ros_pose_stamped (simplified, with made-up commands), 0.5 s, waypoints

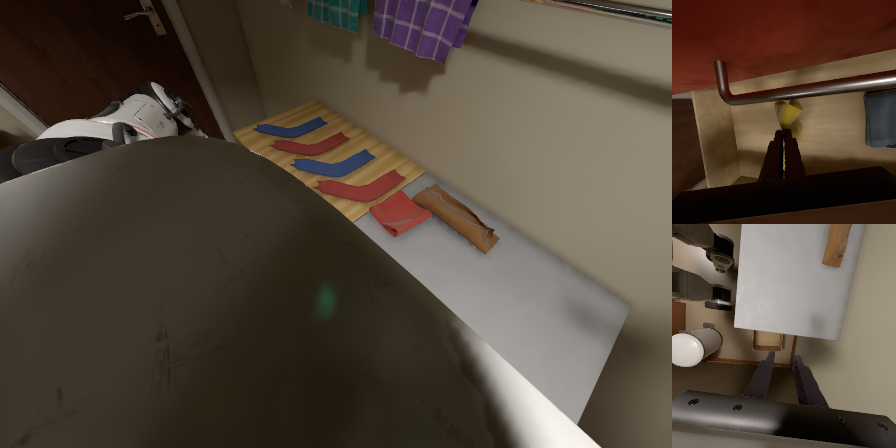R 452 -283 1032, 14 0 -99, 99 -1 14, 34. L 235 696 570, 9 33 -94, 3 -94 -33, 4. Base. Head 50 55. Camera 116 55 1297, 37 44 -82, 77 -64 0
right_pose: {position: {x: 0.4522, y: -0.2835, z: 1.0319}, orientation: {x: 0.709, y: 0.701, z: 0.049, w: 0.048}}
right_gripper: {position: 0.0342}
left_pose: {position: {x: 0.2345, y: 0.6963, z: 0.5704}, orientation: {x: -0.984, y: -0.006, z: -0.046, w: 0.170}}
left_gripper: {position: 0.0043}
base: {forward: 0.0000, left: 0.0000, turn_left: 0.000}
head: {pan: 0.872, tilt: 0.961}

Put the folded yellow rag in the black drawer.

right_pose: {position: {x: 0.4522, y: -0.2836, z: 1.0318}, orientation: {x: 0.709, y: 0.701, z: 0.049, w: 0.048}}
left_pose: {position: {x: 0.2353, y: 0.6447, z: 0.5127}, orientation: {x: -0.984, y: -0.005, z: -0.044, w: 0.170}}
left_gripper: {position: 0.0066}
head: {pan: 0.870, tilt: 0.961}
